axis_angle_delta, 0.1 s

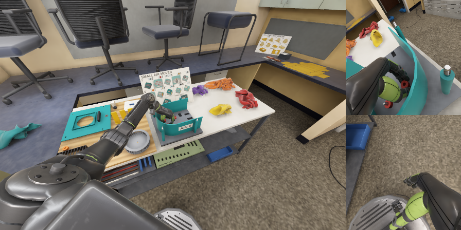R 141 -260 501, 16 70 -69, 54 -65 -53, 96, tips 15 -12 123, 21 106 124, 4 106 125, -13 107 122, -28 104 102. L 551 288 831, -13 -10 -99, -60 80 0, 13, tips 15 -31 124, 24 -57 125, 7 -61 125, -10 -43 56, -22 -42 51. Base. Head 25 44. Camera 95 36 1427, 65 31 -70, 43 -90 0

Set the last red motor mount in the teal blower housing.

right position: 0.0 0.0 0.0; rotation: -0.27 -0.96 -0.03 0.1; thumb: 0.0 0.0 0.0; index: 0.0 0.0 0.0; middle: 0.0 0.0 0.0; ring: 0.0 0.0 0.0; little: 0.0 0.0 0.0
left position: -0.1 -0.1 0.0; rotation: 0.43 -0.90 0.00 1.2; gripper: 0.0; thumb: 0.0 -1.2 -0.4; index: -0.1 0.5 -0.2; middle: 0.0 0.8 -0.4; ring: 0.0 0.0 0.0; little: 0.0 0.0 -0.1
base: 0.0 0.0 0.0
